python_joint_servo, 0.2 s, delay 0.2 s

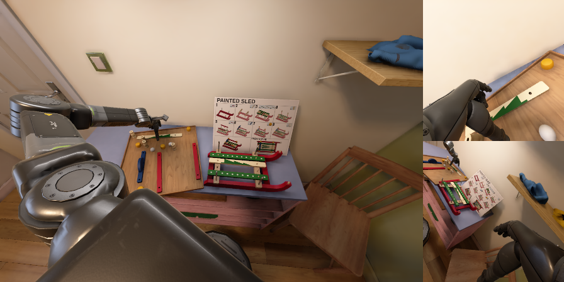R joints 73 59 -30 78 95 -103 -36, 471 -399 410, 0 0 -100, 57 82 0, 96, tips 15 -12 123, 21 106 124, 4 106 125, -13 107 122, -28 104 102. L joints 73 87 -110 83 48 -30 74, 373 647 55, 0 0 -100, -74 -67 0, 71, tips 15 12 123, 16 -105 124, 6 -43 75, -10 -40 66, -21 -39 60. Torso joints 368. Base. Head 34 49. Camera 57 45 658, 54 37 -75, 57 -82 0
right.servo_j([1.280, 1.026, -0.531, 1.355, 1.657, -1.793, -0.634])
right.gripper.move(0.096)
right.move_thumb(0.015, -0.012, 0.123)
right.move_index(0.021, 0.106, 0.124)
right.move_middle(0.004, 0.106, 0.125)
right.move_ring(-0.013, 0.107, 0.122)
right.move_little(-0.028, 0.104, 0.102)
left.servo_j([1.266, 1.513, -1.912, 1.453, 0.830, -0.531, 1.283])
left.gripper.move(0.071)
left.move_thumb(0.015, 0.012, 0.123)
left.move_index(0.016, -0.105, 0.124)
left.move_middle(0.006, -0.043, 0.075)
left.move_ring(-0.010, -0.040, 0.066)
left.move_little(-0.021, -0.039, 0.060)
torso.move(0.368)
base.move(0.000, 0.000, 0.000)
head.move(0.601, 0.849)

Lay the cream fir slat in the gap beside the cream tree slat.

left.servo_j([1.245, 1.506, -1.923, 1.405, 0.875, -0.455, 1.209])
left.gripper.move(0.048)
left.move_thumb(0.015, -0.003, 0.125)
left.move_index(0.015, -0.085, 0.117)
left.move_ring(-0.010, -0.041, 0.065)
left.move_little(-0.021, -0.039, 0.059)
head.move(0.599, 0.849)
